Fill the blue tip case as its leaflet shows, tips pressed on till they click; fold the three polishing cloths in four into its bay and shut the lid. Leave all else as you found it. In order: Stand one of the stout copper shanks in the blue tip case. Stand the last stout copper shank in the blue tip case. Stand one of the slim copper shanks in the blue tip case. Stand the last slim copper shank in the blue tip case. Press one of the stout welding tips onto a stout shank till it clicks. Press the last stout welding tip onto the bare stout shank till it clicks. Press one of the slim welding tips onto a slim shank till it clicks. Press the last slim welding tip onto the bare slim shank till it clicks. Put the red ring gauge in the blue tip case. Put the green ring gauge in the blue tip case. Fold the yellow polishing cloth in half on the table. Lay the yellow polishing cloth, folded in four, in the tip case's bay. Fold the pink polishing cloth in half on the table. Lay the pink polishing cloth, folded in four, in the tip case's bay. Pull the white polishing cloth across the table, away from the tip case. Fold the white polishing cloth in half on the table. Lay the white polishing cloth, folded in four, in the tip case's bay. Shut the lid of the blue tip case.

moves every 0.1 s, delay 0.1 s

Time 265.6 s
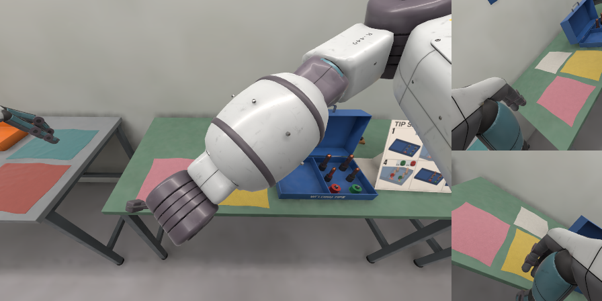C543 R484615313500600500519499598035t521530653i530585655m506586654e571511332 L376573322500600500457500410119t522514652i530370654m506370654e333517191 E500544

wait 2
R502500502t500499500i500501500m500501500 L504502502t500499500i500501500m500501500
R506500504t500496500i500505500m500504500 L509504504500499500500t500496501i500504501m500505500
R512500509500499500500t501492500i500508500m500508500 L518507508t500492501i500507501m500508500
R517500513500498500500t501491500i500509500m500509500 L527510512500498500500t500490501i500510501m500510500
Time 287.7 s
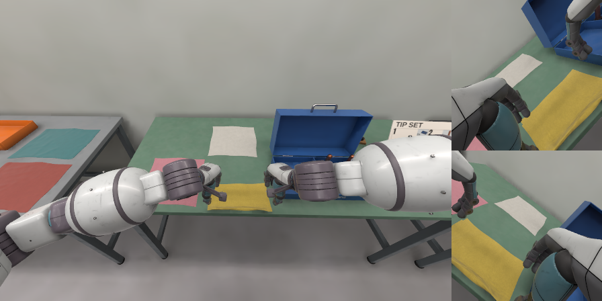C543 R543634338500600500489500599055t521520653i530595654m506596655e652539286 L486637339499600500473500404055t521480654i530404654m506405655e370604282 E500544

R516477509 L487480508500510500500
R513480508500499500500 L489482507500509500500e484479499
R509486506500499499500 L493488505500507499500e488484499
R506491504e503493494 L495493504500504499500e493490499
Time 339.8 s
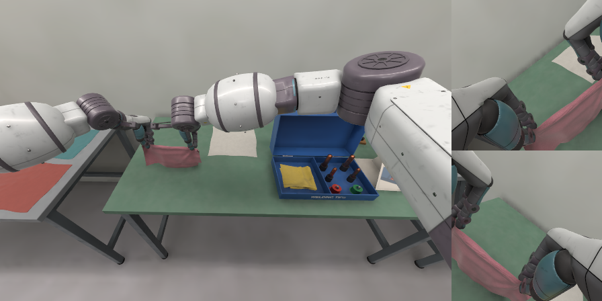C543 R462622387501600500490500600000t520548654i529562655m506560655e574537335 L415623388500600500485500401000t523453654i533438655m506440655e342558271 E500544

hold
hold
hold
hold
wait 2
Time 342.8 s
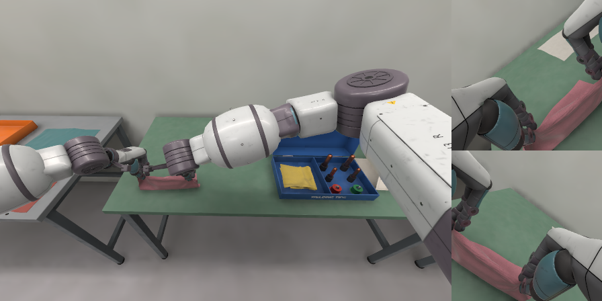C543 R462638357500600500491500600000t520548654i529562655m506560655e574546335 L415639358500600500485500401000t523453654i533438655m507440655e334557251 E500544

R500513488 L500513488
R500513488 L500514488500500501500
R499511489 L500512489
R500514489 L500514489500500500500
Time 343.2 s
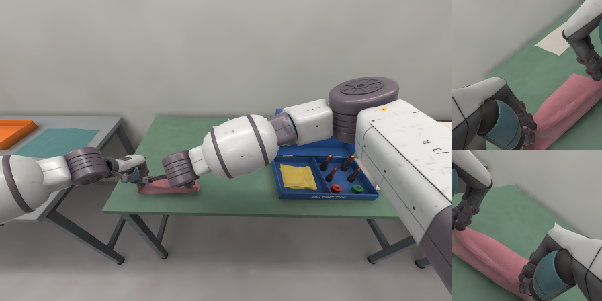C543 R462644351500600500491500600000t520548654i529562655m506560655e573550335 L415645353499600500485500401000t523453654i533438655m506440655e333557248 E500544

R500515489 L500515489
R500514490 L500515490
R500513492 L500513491
R500512493 L500511492
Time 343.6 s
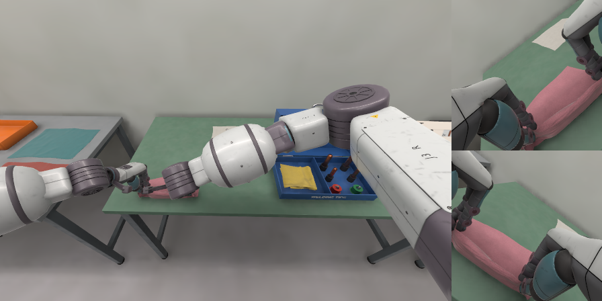C543 R461649347500600500491500600000t520548654i529562655m506560655e572554335 L415650349500600500485500401000t523453654i533438655m506440655e333558246 E500544

R500508494 L500508495
R500504496 L500505497
R500502499
hold
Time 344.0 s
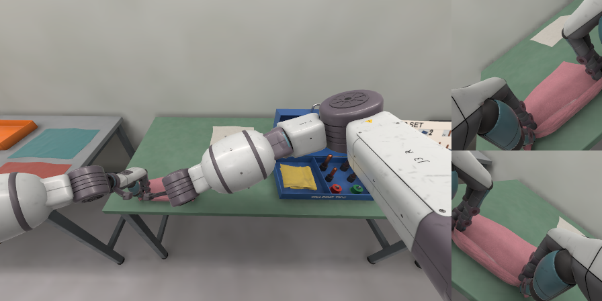C543 R462652345500600500491500600000t520548654i529562655m506560655e571556334 L415654346500600500485500401000t523453654i533438655m506440655e333559245 E500544

hold
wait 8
Rt503521492i500487495m501496497 Lt501479492i496512495m500503497
R500500499t502502497i501508501m500512500 Lt500498497i497496499m499487500
Rt501480500i500524501m500523501 L500500499t499520500i498474501m499467503
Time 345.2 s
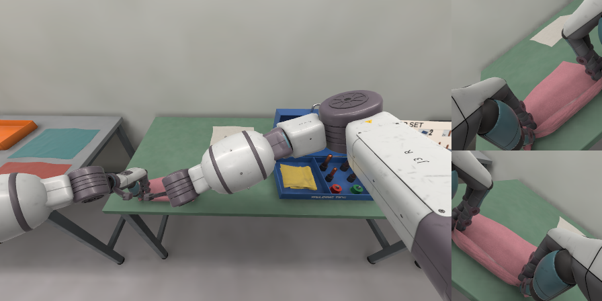C543 R462653345500600500491500600000t521548653i531563655m506562654e571557334 L415654346500600500485500401000t522452653i532436655m506438654e333559245 E500544

Rt501473500i499529500m500528501 Lt500527500i500469500m500467501
Rt500472501i499524499m500519499 Lt500527501i499472500m500477499
Rt500486500i500514499m500515499 Lt500513500i499487499
Rt500495500 Lt500504500
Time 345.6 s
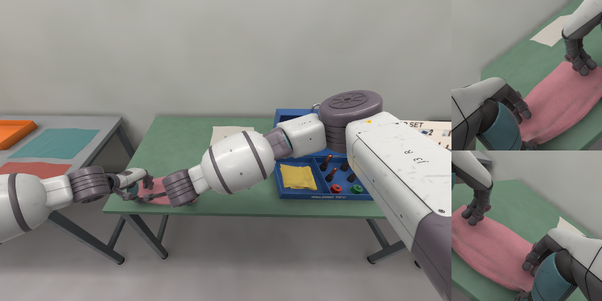C543 R462653345500600500491500600048t521522653i530591655m506589654e571557334 L415654346500600500485500401052t522478653i531406655m506406655e333559245 E500544

hold
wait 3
R500500499 L500500499
R500500498
R500500498 L500500498
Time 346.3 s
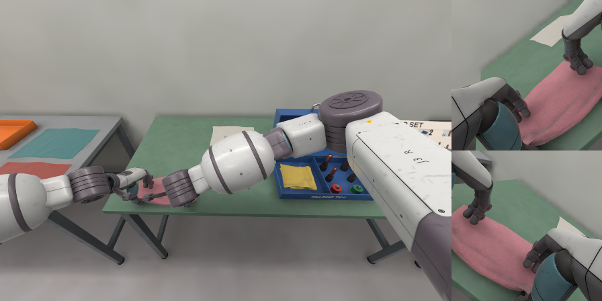C543 R462653344500600500491500600056t521520653i530596655m506596654e571557334 L415654346500600500485500401055t522480653i530404655m506404654e333559245 E500544

R501500498 L500500498
R501500498 L500500497
R500500497
R500500497 L500500498
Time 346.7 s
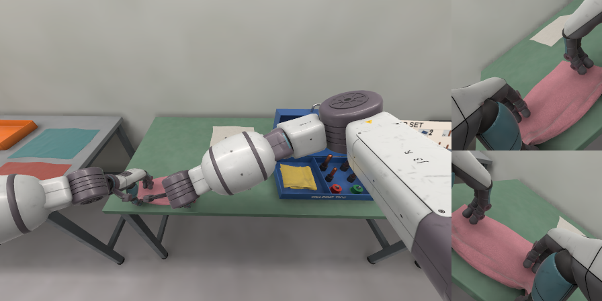C543 R462653344500600500491500600056t521520653i530596655m506596654e571557334 L415654345500600500486500401055t522480653i530404655m506404654e332559244 E500544

R500500498 L500500498
R500500498 L500500497
R500500498
R500500498499499500500 L500499498
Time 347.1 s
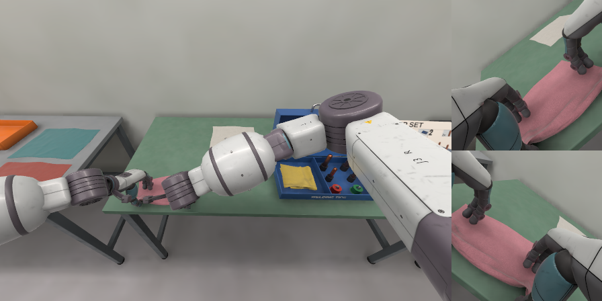C543 R462653343500600500491500600056t521520653i530596655m506596654e571557334 L415654344500600500485500401055t522480653i530404655m506404654e332559244 E500544

hold
R500500499 L499500499
hold
hold
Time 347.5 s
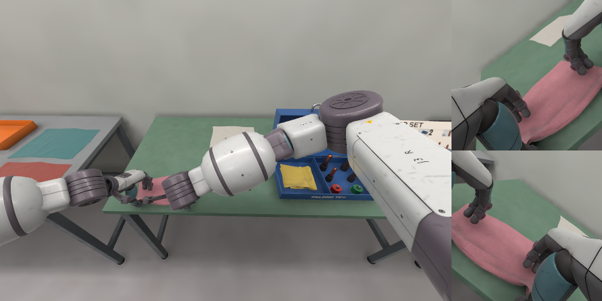C543 R462653342500600499490501600056t521520653i530596655m506596654e571557334 L415653343500600500485500401055t522480653i530404655m506404654e332558243 E500544

hold
R500497500 L500498500
R500493500501500499500 L501496500
R500488500 L501492500
R500483500 L500489499
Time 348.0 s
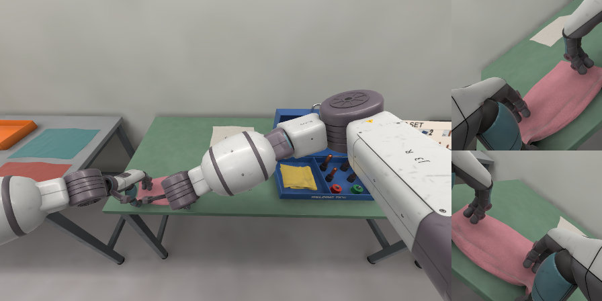C543 R462651342500600500490500600056t521520653i530596655m506596654e571556334 L415653343500600500485500401055t522480653i530404655m506404654e332558243 E500544

R502479500 L499485500
R504477500 L500484500500501499500
R508478500 L500483500
R513481499 L500483501500502500500
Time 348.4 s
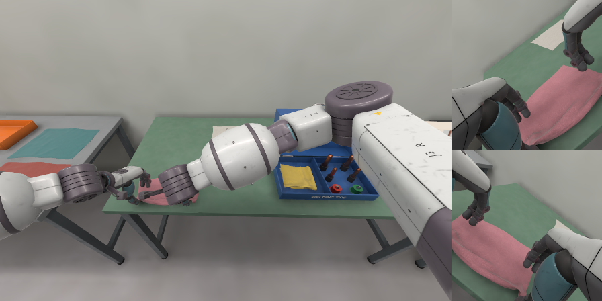C543 R463643342500600500490500599056t521520653i530596655m506596654e573551335 L415647343500600500485500401055t522480653i530404655m506404654e331556242 E500544

R517484498500499500500 L499484502500504500500
R520484499 L498485503500506500500
R521484498500498500500 L497485504500508500500
R521485498 L497485505500509500500
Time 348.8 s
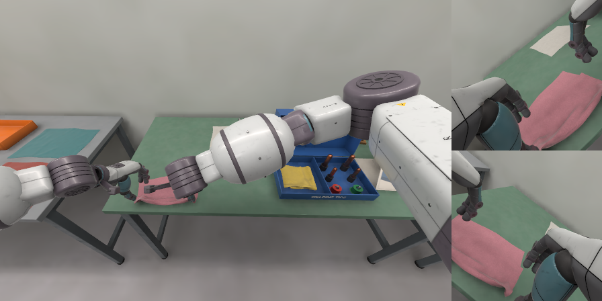C543 R469636341500600501489499599056t521520653i530596655m506596654e581545334 L415640344500600500479500402055t522480653i530404655m506404654e331553239 E500544

R520485498 L496485505500510500500
R520486498500499500500 L497486505500510500500
R521485498500498499500 L496486505500510500500
R521485499 L496486505500510500500
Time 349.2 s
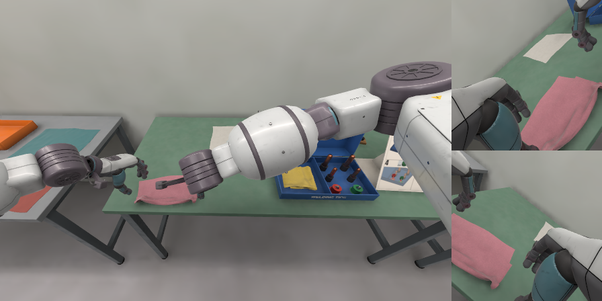C543 R478629340500600501487499599056t521520653i530596655m506596654e591540331 L414634346500600501466501406055t522480653i530404655m506404654e330551238 E500544

R519486498499499500500 L497487505499510500500
R516489499 L498489505499508500500
R511492500500499500500 L498493504500506500500
R506496499 L498496502
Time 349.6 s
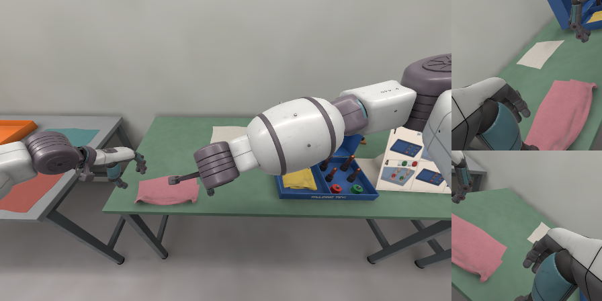C543 R486623340500600501485499599056t521520653i530596655m506596654e600535327 L412628348500600500453500412055t522480653i530404655m506404654e330549238 E500544

R503498499 L499498500500501500500
hold
hold
hold
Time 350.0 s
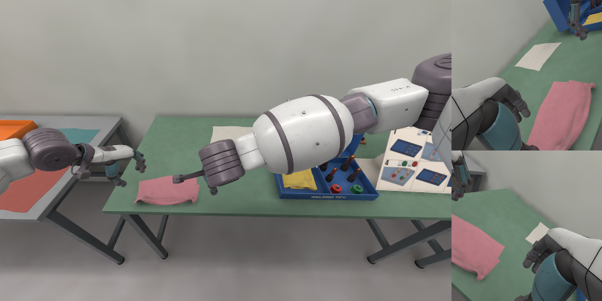C543 R488622340500600501485499599056t521520653i530596655m506596654e603535326 L412627348500600500450500413055t522480653i530404655m506404654e330549238 E500544

R498501502t500506500i500496500m500497500 L500502501t500495500i500504500m500503500
R496503504t500508500i500495500m500493500 L499503503499499500500t500494500i500505500m500507500
R491506508i500495500m500495500e490500504 L499506505498496500500t500494500i500505500m500510500
R487509512t500505500i500494500m500495500 L499509507497494501500t500496500i500505500m500504500
R484510515t500504500i500495500m500495500 L498512508497494501500t500496500i500505500m500504500
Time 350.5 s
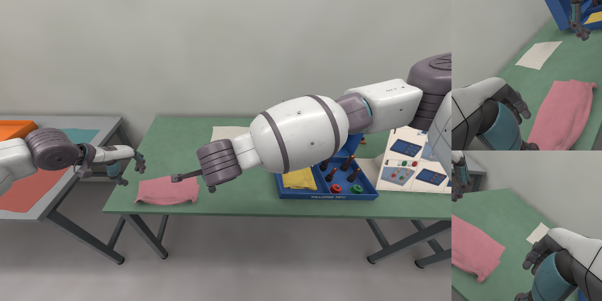C543 R485624342500600501485499599043t522527653i530590655m506590654e599535328 L412629350500600498453499411043t522474653i530409655m506412654e330551241 E500544

R483512516t500505499i500496499m500498500 L498514509496493502500t500496500i500504500
R482511517500501500500t499500500i500498500 L498513510496492502500e504504516
R481512517t500501500i500498500m500499500 L499512510497492502500t500491498i500506498m500504499
R481512517t501508498i500494499m500496499 L499512510497493501500t500499500i500501500m500500501
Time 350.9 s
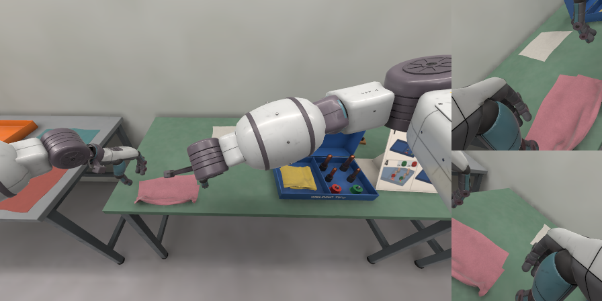C543 R479628348501600500485500599035t522531653i530586654m506587654e593538330 L411634353498600493462493408036t522470653i530414655m506414654e332553245 E500544

R482512517500500501500t500501500i500499500m500499500 L498513509496493501500m500499500
R482512517t500498500i500502500 L498513509496493502500
R482513517 L498514508497492502500i500499500
R482513517 L499514507497493502500
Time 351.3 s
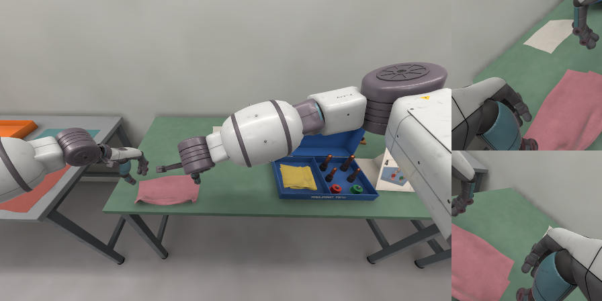C543 R470634356501600499485501599033t522532653i530585654m506586654e583543333 L410640357497599487473486405034t522469653i530415655m506414654e334556253 E500544

R484515516500501500500 L499514505496494502500
R485517515 L500514505496495501500
R487519513501501500500 L500515503496495501500
R489519511501501501500 L500514502496495501500
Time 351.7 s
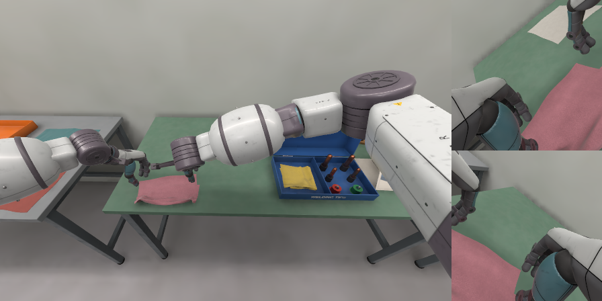C543 R464640362501600499486501599035t521530653i530586654m506586654e577547334 L410646359497598481481481404034t522469653i530415654m506414654e336559257 E500544

R492516510501501501500 L500512501497496501500
R495512507 L500509501498498501500
R497507504 L500506501499499500500
R498503502 L500502500499499500500
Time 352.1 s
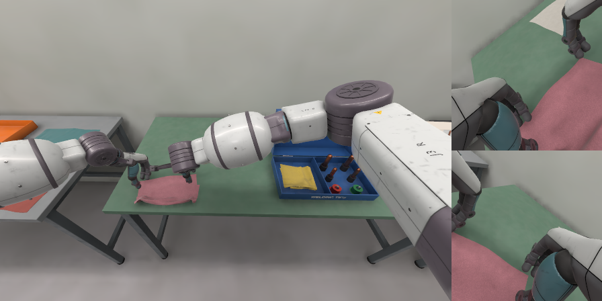C543 R460647366501600500488501599035t521530653i530586654m506586654e572552335 L409651359497597476487476404034t522469653i530415654m506414654e338561260 E500544

hold
hold
hold
L500503500
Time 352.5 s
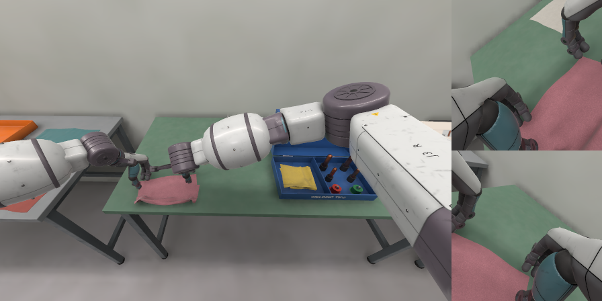C543 R459648367500600500488500599035t521530653i530586654m506586654e571552335 L409651359497597475488475404034t522469653i530415654m506414654e338561261 E500544

L500506500
L500507500
L500505501
L500503500
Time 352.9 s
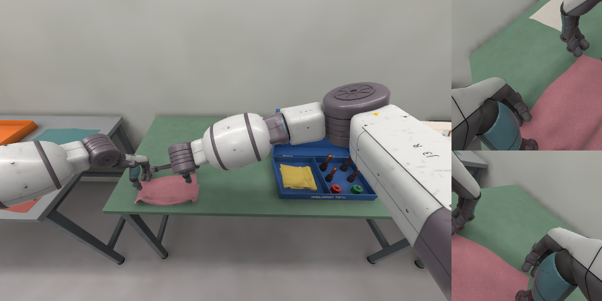C543 R459648367500600500488500599035t521530653i530586654m506586654e572552335 L409654359497597475488475404034t522469653i530415654m506414654e338562261 E500544

L500501500
hold
hold
L500501500
hold
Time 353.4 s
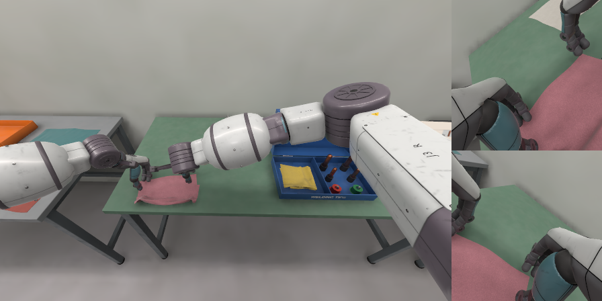C543 R459648367500600500488500599035t521530653i530586654m506586654e572552335 L409654359497597475488475404034t522469653i530415654m506414654e339562261 E500544

L500502500
hold
L500502499
L500502499
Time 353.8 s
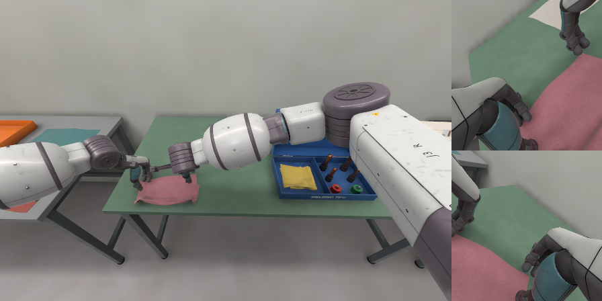C543 R459648367500600500488500599035t521530653i530586654m506586654e572552335 L409655359497597475488475404034t522469653i530415654m506414654e339563261 E500544

hold
L500502500
hold
hold
L499502499
R500500500
Li500498501
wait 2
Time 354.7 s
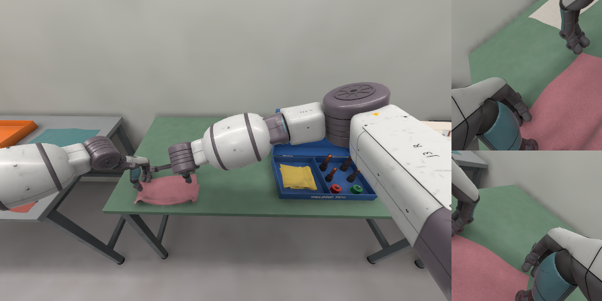C543 R459648367500600500488500599035t521530653i530586654m506586654e571552335 L409655359497597476488476404034t522469653i530415654m506414654e338563261 E500544

L500502500i499498501
L500502502
L500502504
L500502506i500496500
L500503507
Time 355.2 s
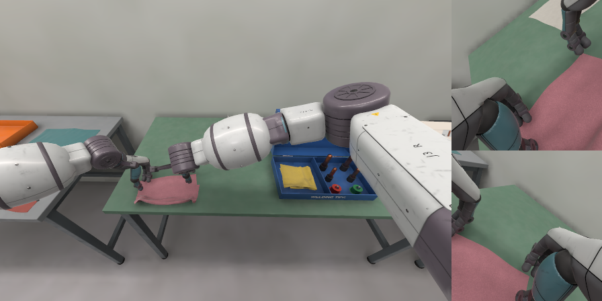C543 R459648367500600500488500599035t521530653i530586654m506586654e571552335 L409655360497597476488476404033t522469653i529417655m506414654e339563262 E500544

L500503508
L500502508i501495501
L500503508i501494501
L500503508
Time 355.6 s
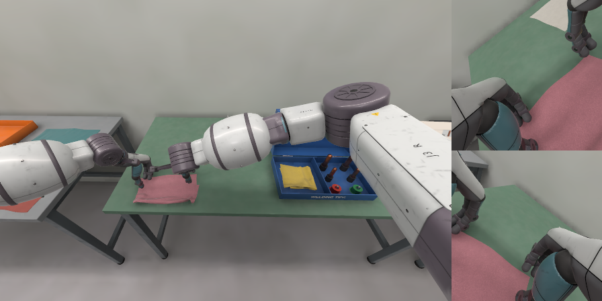C543 R459648367500600500488500599035t521530653i530586654m506586654e571552335 L409655364497597476488476404034t522469653i530416654m506414654e340564264 E500544

L500503508i500494501
L500504508i500493502
L500504508
L500504508
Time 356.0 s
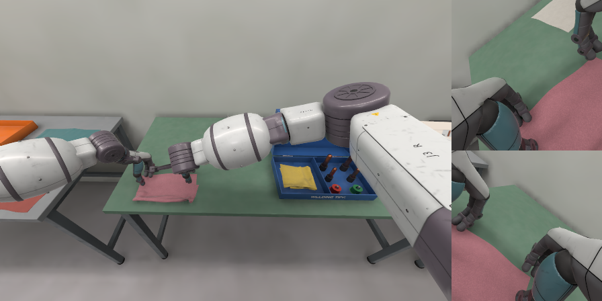C543 R459648367500600500488500599035t521530653i530586654m506586654e571552335 L409655368498597476488476404033t522469653i530416654m506414654e341565266 E500544

L500504508
L500504507i500492501
L500504505i500491501
L500504503
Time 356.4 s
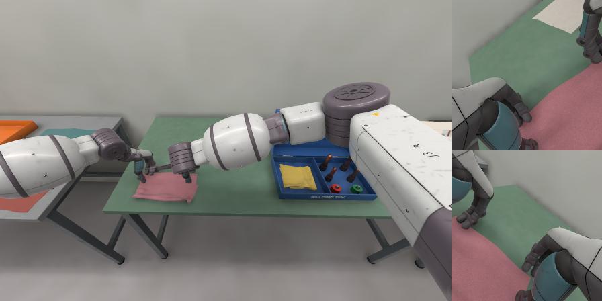C543 R459648367500600500488500599035t521530653i530586654m506586654e571552335 L409655370498597476488476404034t522469653i530416654m506414654e342565268 E500544

Li500490502
hold
hold
R499501501 L500503500500500500500t500498500i500500501m500503501
R499503502 L500503500501500500500t500496499i500502499m500501500
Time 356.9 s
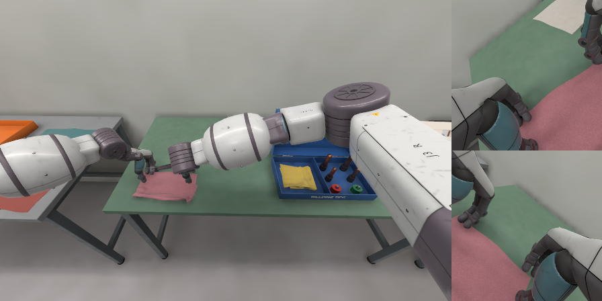C543 R459648367500600500488500599035t521530653i530586654m506586654e571552335 L409655371498597476488476404034t522469653i530414655m506414654e342566269 E500544

R498504502500501500500 L500502500503501500500t500490498i500507498m500502499
R497505503 L500499500505501500500t499500500i500501500m500501500
R496506503 L500497500506500500500
R496507503 L499498500507500499500
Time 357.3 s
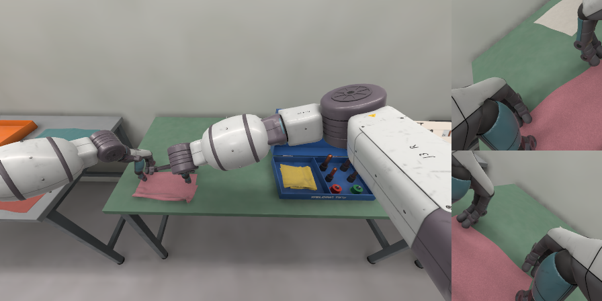C543 R459649368500600500488500599035t521530653i530586654m506586654e571553335 L409655371497598482487482403026t521464652i530418654m506416654e342565266 E500544

R496508502499501500500 L500501500508501499500
R497509503 L500503501508501499500
R497508503 L500503500507500499500
R498507502 L500503500506500499500
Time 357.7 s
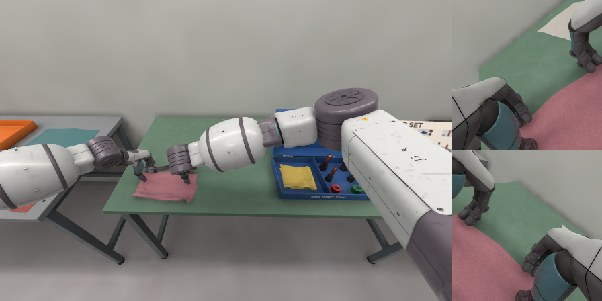C543 R457653369500600499489501599035t521530653i530586654m506586654e568555335 L409656372499600493486492401030t521467653i530417655m506417655e340566262 E500544

R498504501 L500502500504500499500
R499503501500501500500 L500502499503500499500
hold
hold
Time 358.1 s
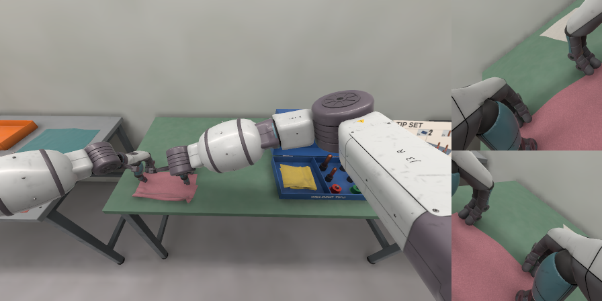C543 R456654369500600499490501600035t521530653i530586654m506586654e567557335 L409656372500600498486498401030t521467653i530417655m506417655e339566260 E500544

hold
R500501500
R500502500 L500502500
R500503500 L500503500
R500503500 L500503500
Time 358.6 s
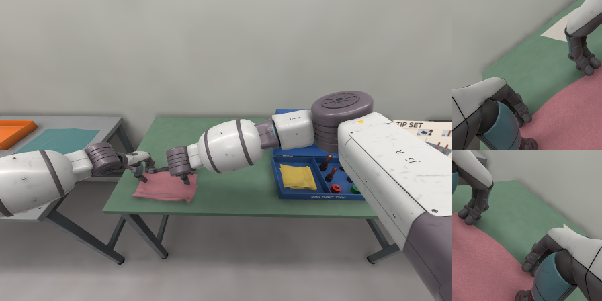C543 R456655369500600499490501600035t521530653i530586654m506586654e567557335 L409657372500600499486499401030t521467653i530417655m506417655e339566259 E500544

R500503500 L500504500t501500500
R500503500
R500503500 L500503500
R500504500
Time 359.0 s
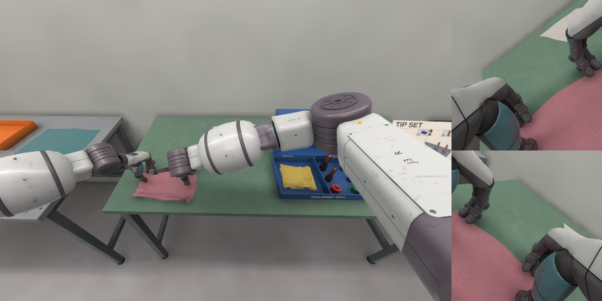C543 R456656370500600499490501600035t521530653i530585654m506586654e566558335 L409657372500600499486499401030t521467653i530417655m506417655e339567260 E500544

hold
R500503500 Li501499500
Rt500504500i500498500m500499500
Rt501507499i500496499m500498499
Rt501508499i500495499m500497499
Rt500505500i500497500m500498500
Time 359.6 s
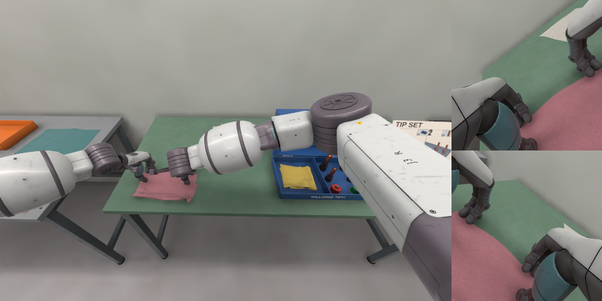C543 R456656370500600499490501600029t522534652i530583654m506585654e566558335 L409657372500600499486499401030t521467653i530417654m506417655e339567260 E500544

Rt500501500 Li500498501
Rt500498501i500501501
Rm500499500 L500504500
Rt500504500i500497500m500497500 Lt500497500i500503500m500504500
Rt501512497i500492498m500494499 L500503500t500496500i500505500m500505500
Rt502520494i500486496m500492498 Lt500496500i500506500m500505500
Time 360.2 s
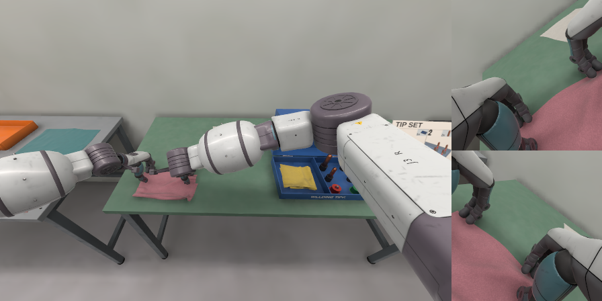C543 R456656370500600499490501600024t522537653i530581654m506582654e566558335 L409657372500600499486499401029t521467653i530418655m506417655e339567260 E500544

Rt501518494i500487496m500493498 Lt500496500i500505500m500505500
R500502500m500495499 Lt500496500i500505500m500505500
Ri499494499m500497500 Lt500496500i500505500m500505500
R500502500t501507498m500497500 Lt500496500i500505500m500505500
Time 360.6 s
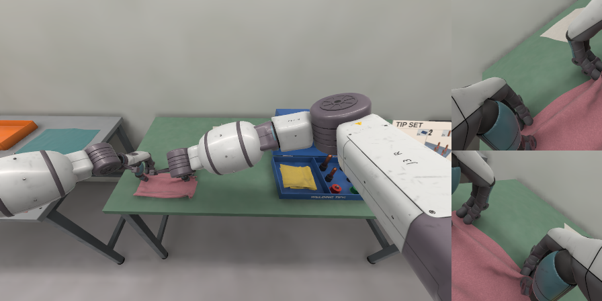C543 R456657369500600499490501600000t523553648i530570651m506574652e566558335 L410657372500600499486499401017t521462653i530425655m506424655e339567260 E500544

Rt501508498i500493498m500497500 Lt500496500i500505500m500505500
Rt501510497i500492497m500497499 Lt500496500i500505500m500506500
Rt501510497i500491498m500497500 L499504500t500496500i500505500m500506500
R500504500 Lt500496500i500506500m500506500
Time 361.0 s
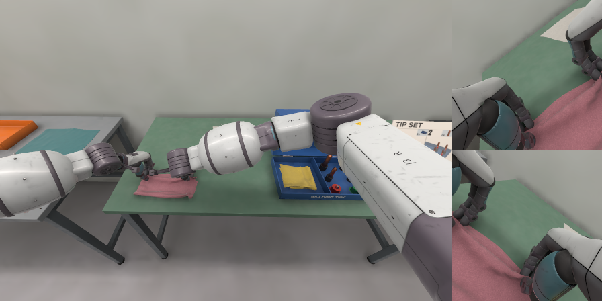C543 R456656370500600499490501600000t523553649i530570652m506570652e566558335 L410657372500600499486499401006t521457653i530431655m506431655e339567260 E500544

Rt501511496i500490497m500498500 Lt500495500i500506500m500506500
R500504500i500489496m500497499 L499503500t500495500i500506499m500505499
R500503500t501513495 Lt500495500
L499504500t500494500
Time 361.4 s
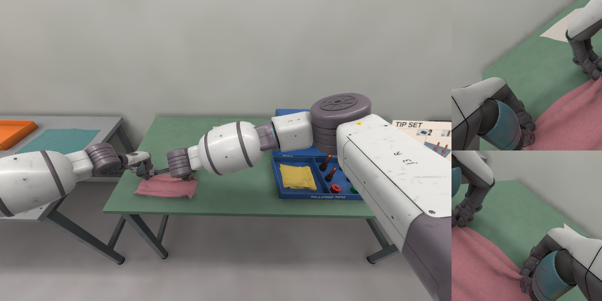C543 R456656370500600499490501600000t522553650i530569653m506568652e566558335 L409657372500600499486499401000t521454654i530437655m506438655e339567260 E500544

Rt501513496 Lt500498500i499501500
Lt501489496i499507497m500504498
L499503501t502480493i499514495m501507497
Rt502513495i499488496m500497500 Lt503474490i499516493m501509496
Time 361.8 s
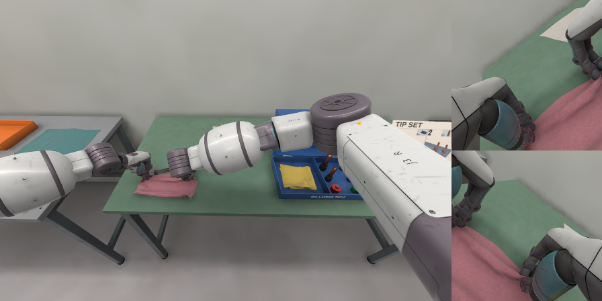C543 R456656370500600499490501600000t522553650i530570653m506567652e566558335 L409657372500600498486498401000t521452654i530440654m506439654e339567260 E500544

hold
hold
Rt502514495i499487496m501497499 L500504500
hold
